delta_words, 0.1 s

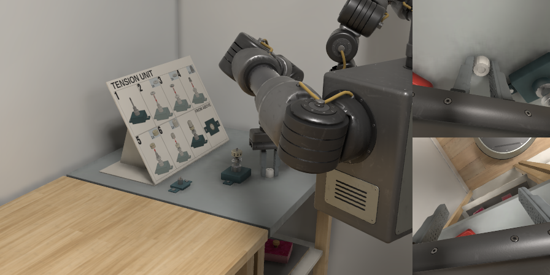R 346 446 1336, 14 99 -2, -73 9 -67, 110. L 180 622 1500, 0 100 0, -99 0 -15, 25. Camera 637, 0 33 94, 100 -1 0

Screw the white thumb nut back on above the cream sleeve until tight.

L left 1 up 24 near 1 tipaway 0 close 8
